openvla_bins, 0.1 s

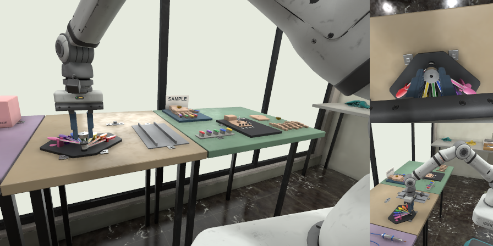R -288 31 542, -6 96 28, -89 7 -44, 26. Camera 1060, 7 -96 -28

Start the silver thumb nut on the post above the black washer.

128 129 128 128 128 128 39
